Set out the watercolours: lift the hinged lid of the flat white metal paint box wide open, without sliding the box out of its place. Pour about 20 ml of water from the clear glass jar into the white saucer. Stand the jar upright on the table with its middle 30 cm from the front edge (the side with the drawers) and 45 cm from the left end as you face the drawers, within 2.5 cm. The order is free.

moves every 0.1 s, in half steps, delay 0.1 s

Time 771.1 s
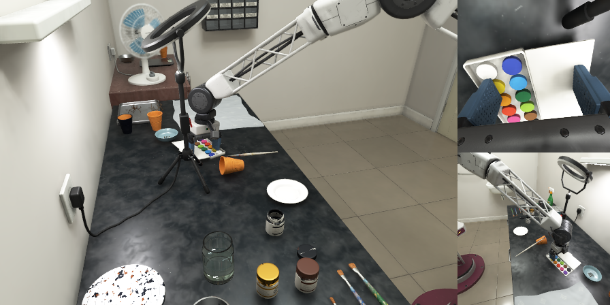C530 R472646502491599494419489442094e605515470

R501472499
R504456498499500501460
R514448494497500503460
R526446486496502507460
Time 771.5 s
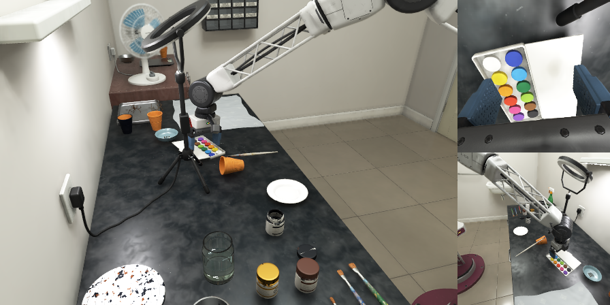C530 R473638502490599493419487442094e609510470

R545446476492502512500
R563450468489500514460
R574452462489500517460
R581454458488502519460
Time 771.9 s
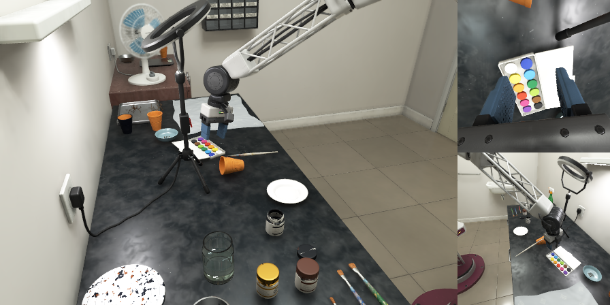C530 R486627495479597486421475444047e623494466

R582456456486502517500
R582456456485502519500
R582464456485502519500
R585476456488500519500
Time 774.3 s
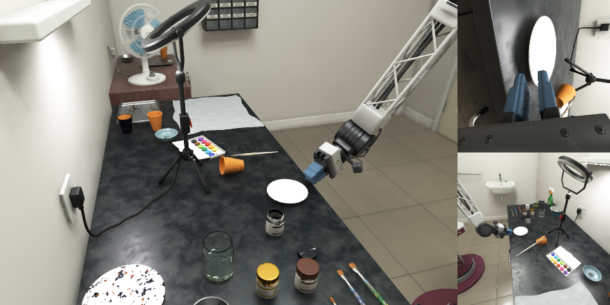C530 R556643453424544453463410477015e667484455

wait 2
R496502496
R490506493
R486510489e479506499
R483510486
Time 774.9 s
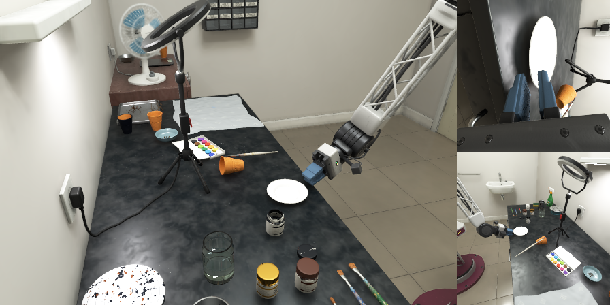C530 R555644452424544453463410476015e665485455

R481510488
R483508489
R487504493
R491500495
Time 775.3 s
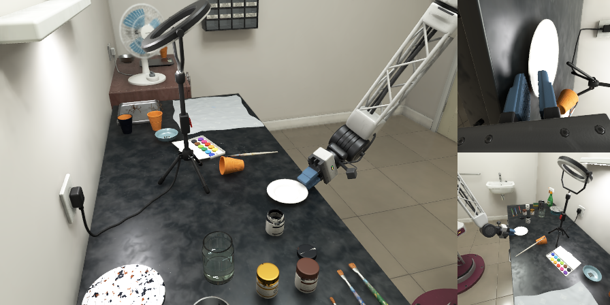C530 R551646450424544453463410476015e662487454

hold
hold
R500500500500500500486
hold
hold
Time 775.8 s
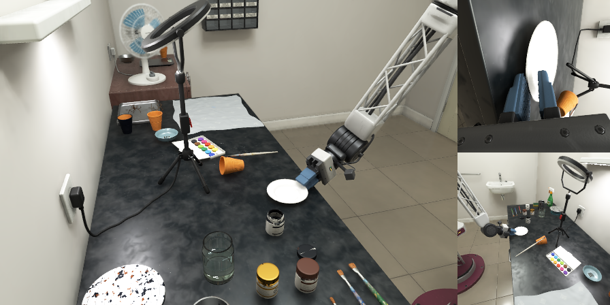C530 R550646449424544453463410476014e662487454

hold
hold
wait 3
R501498499499500501500
R503494494
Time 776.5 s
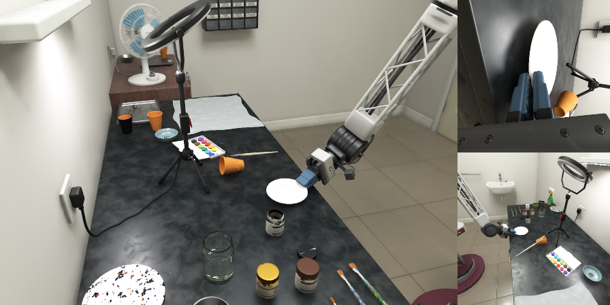C530 R550646449424544452463410477005e662487454

R504488487497500503500
R508484477497498503500
R516482460497494503500
R521482443499492504500
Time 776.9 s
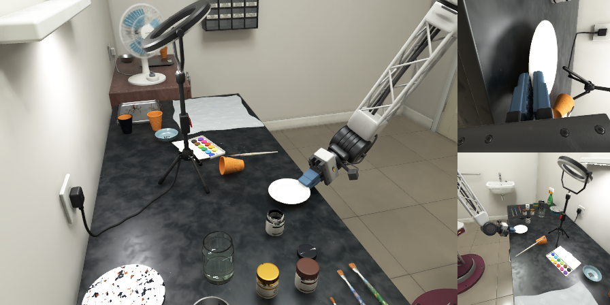C530 R552642444424542450465409477005e664485451

R525486427499488504500
R527488416499486501500
R528490411499486499500
R527492413500486500500
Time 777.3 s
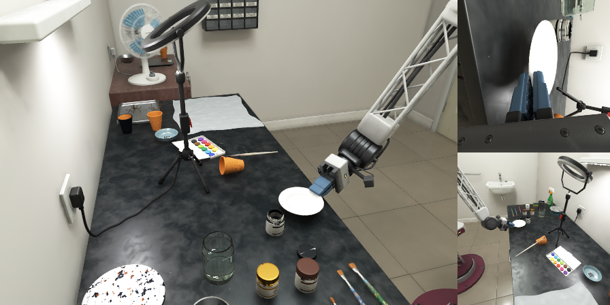C530 R558640426428541444468409475005e668483444

R517492417499484501500
R503496421499486501500
R489500427500488500500
R478504433500490500500
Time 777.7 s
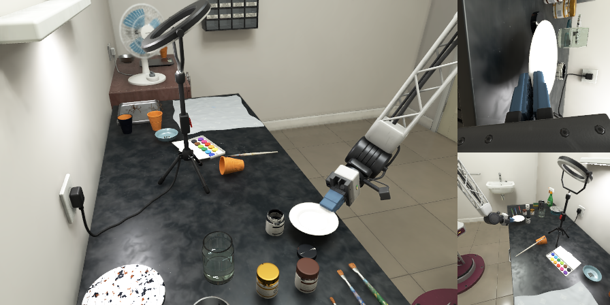C530 R559639409434540437471409472005e668482437

R470506439499490501500
R469506443499492501500
R475508454500494500500
R481510465500494500500
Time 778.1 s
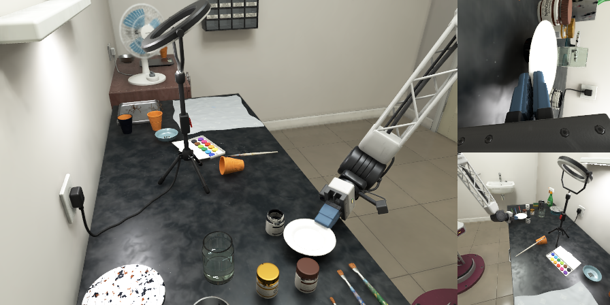C530 R552641397438540433473409470005e662485432

R488512481
R495512490
R499508499
R500504500
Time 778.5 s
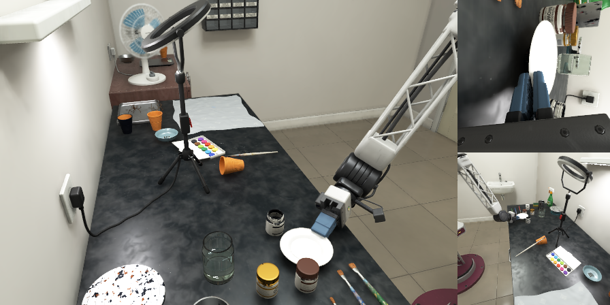C530 R551643394439540432473409470005e659488431

R500502500
hold
hold
R500502500500500500513
hold
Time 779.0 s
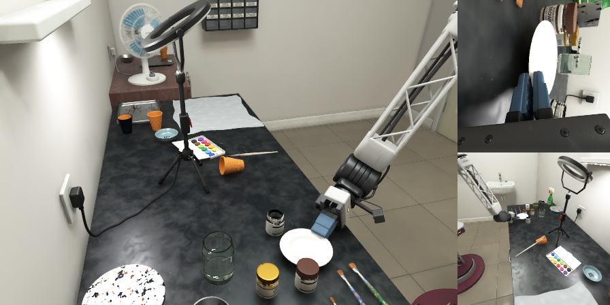C530 R551643394439540431474408470005e659488431

hold
hold
hold
hold
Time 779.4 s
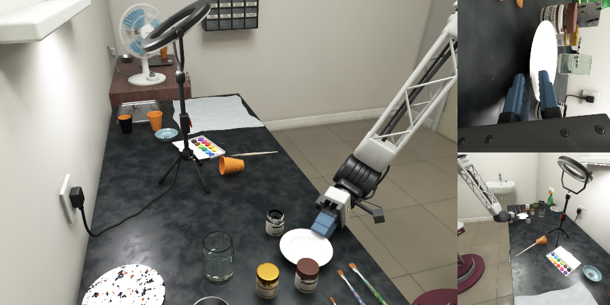C530 R551644394439540431474408470018e659488431

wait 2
R504498504
R507494510501500499500
R513488515503500497500
R517476516504502496540
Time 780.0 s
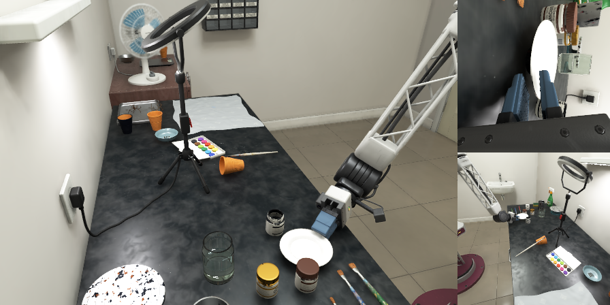C530 R552643395439541432473409470018e661486432

R520456516508506491540
R517438514515506487540
R509428505521506484540e563428494
R498428496525504482540
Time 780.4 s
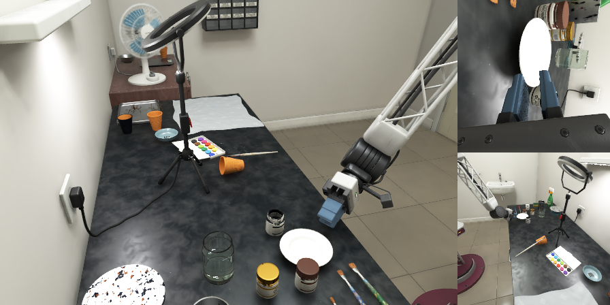C530 R556632399440551438465414463018e673474432

R487444488528496488540
R474462484528488493540
R465480478530482498540
R458492477530478501500
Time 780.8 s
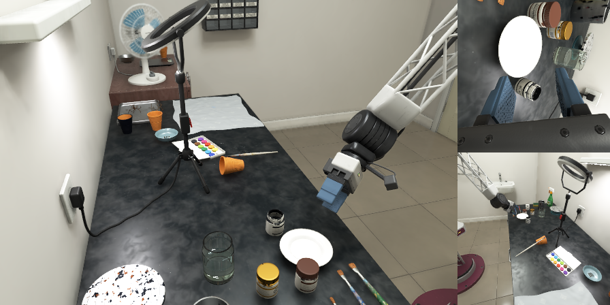C530 R552621396447567447461426445068e676466429

R455498477528476502500
R454498476528476502500
R454498476528476502500
R455498477528476502500
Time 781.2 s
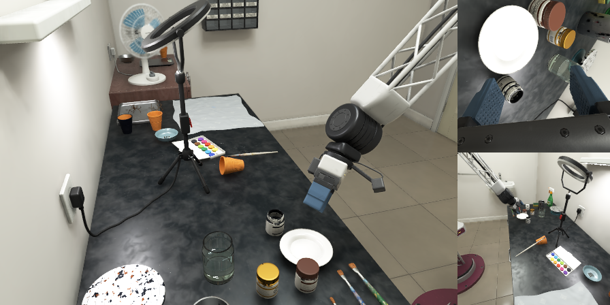C530 R542621391455577454474440425086e667466425

R457498476531476502500
R457496476531476502500
R455496477528474502500
R453496477528474502500
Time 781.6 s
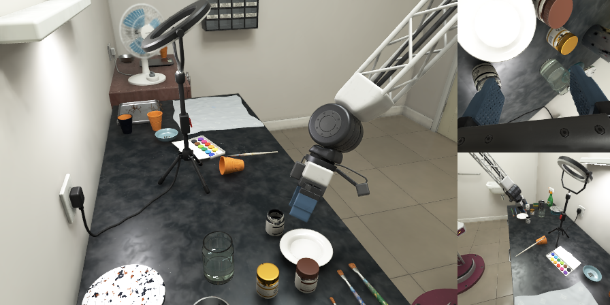C530 R533620386462585465490458410086e659465420

R454498479528476502500
R455498477530476503500
R455496477530476503500
R454494479528476502500
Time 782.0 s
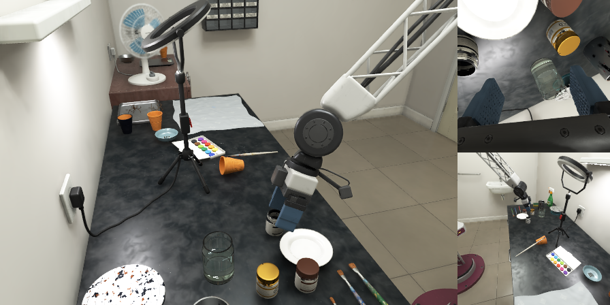C530 R523619381465591478508479403086e652468415

R460496481526478502500
R466498484523482502500
R474498489517486502500
R483498492510492501500
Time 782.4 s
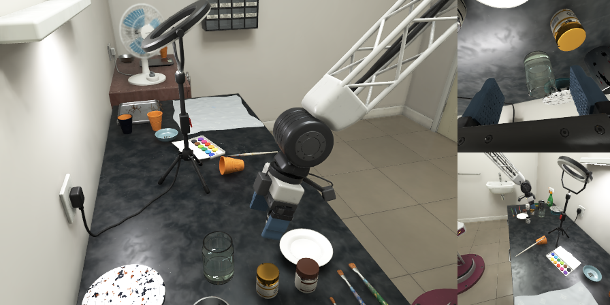C530 R514619377467594489523497403086e647471411

hold
hold
R500500500500498500500
hold
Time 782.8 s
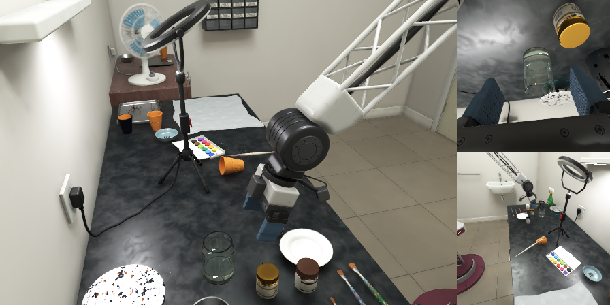C530 R513618376467594491525500403086e646471410

R500500500500500500500
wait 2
R491504497
R483510495
R470518491
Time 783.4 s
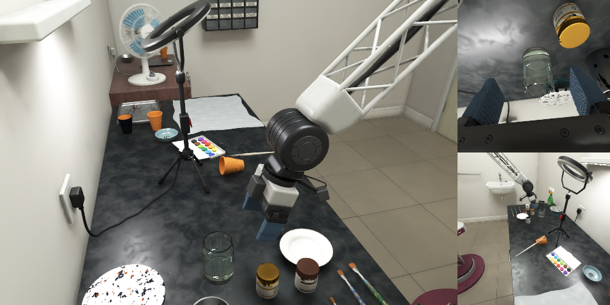C530 R512619376467594491526500403086e645473410

R456526489
R446532487
R440536485
R446538485
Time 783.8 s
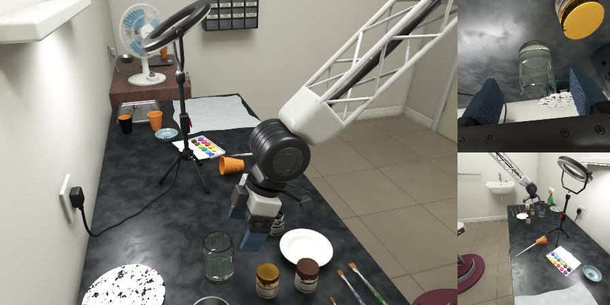C530 R502625374467594491526500403086e635480407

R454538487
R467538491
R476536494
R483530495
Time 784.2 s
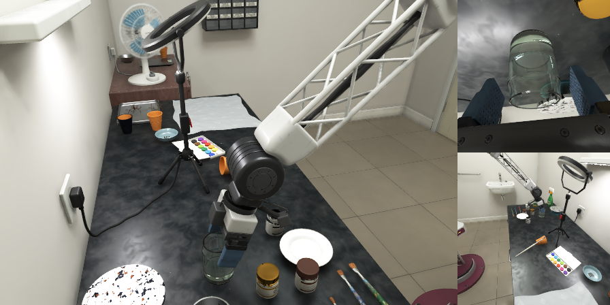C530 R493633371467594491526500403086e626488405

R486522498500500500460
R491516497500500500460
R496508499500500500460
hold
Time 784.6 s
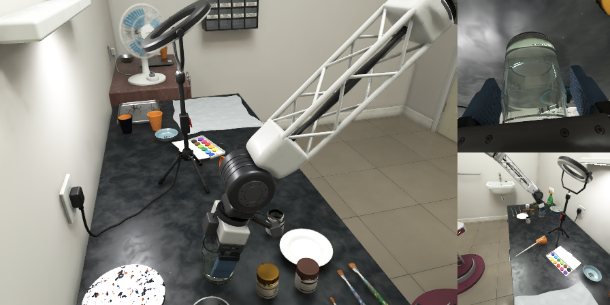C530 R490638370467594491526500403086e624491405

hold
R500498500500500500460
R500498500500500500490
R500498500500500500490
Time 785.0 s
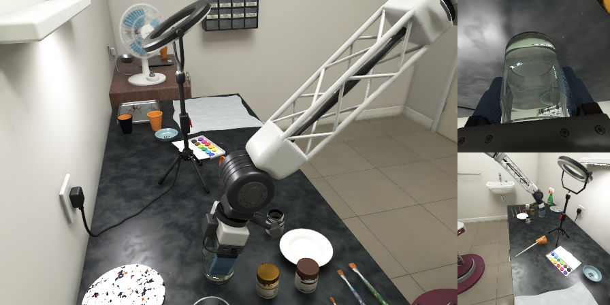C530 R490638371467594491526500403068e624491405

R500498500500500500490
hold
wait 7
R500490500
R500480500
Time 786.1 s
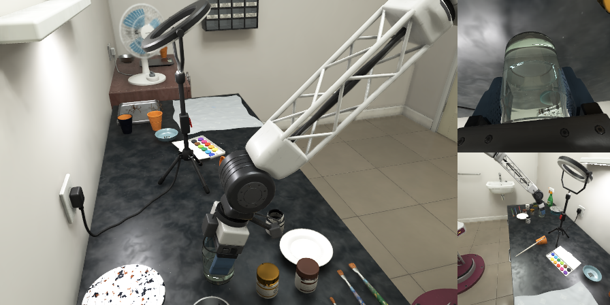C530 R490638371467594491526500403068e624491405

R500464500
R500452500
R500438500
R500434500
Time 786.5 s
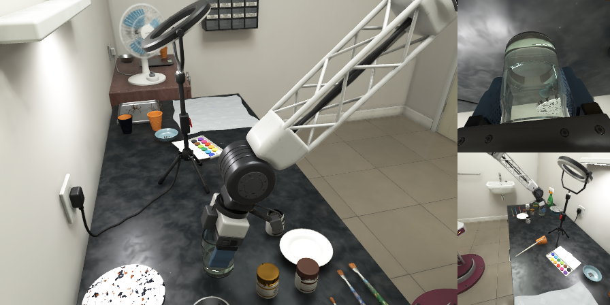C530 R490629371467594491526500403068e628487406

R500438500
R500446500
R500462500
R500474500
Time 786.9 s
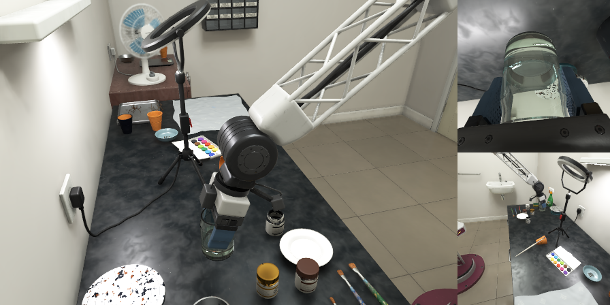C530 R490617371467594491526500403068e632482407

hold
R500494500
hold
hold
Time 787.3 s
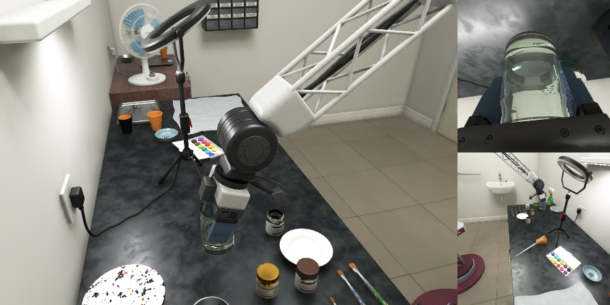C530 R490615371467594491526500403068e633482407

R511498502
R524498506501500496500
R546498513501500493500
R566502518504500490500
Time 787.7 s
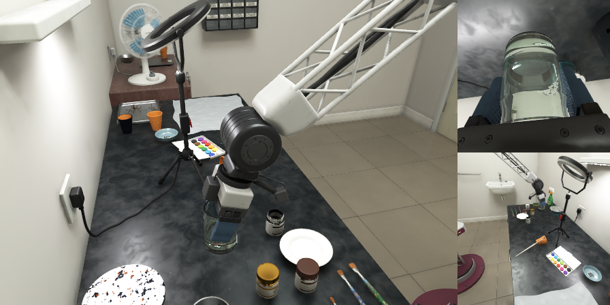C530 R494615371469595492526500403068e636479408

R581502522504500487500
R591500526504500484500
R596500527504500484500
R596502527504500484500
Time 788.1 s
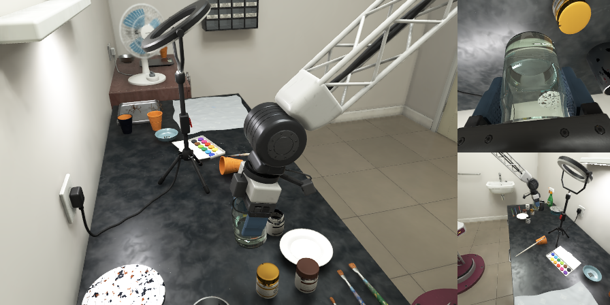C530 R512616376478597494526500403068e645472410

R598502527505500483500
R598500527505500483500
R597500525504500484500
R596502527504500484500
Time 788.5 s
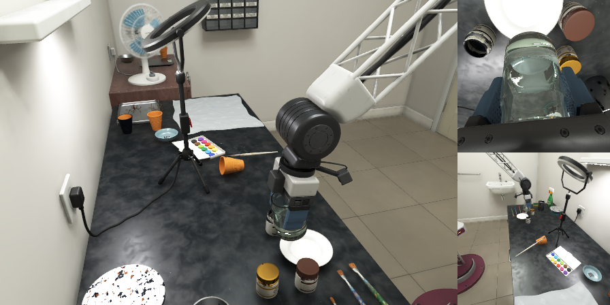C530 R533616382489599497526500403068e656466413

R597502528505500483500
R596502527505500483500
R586504523505500483500
R573510519505500480500
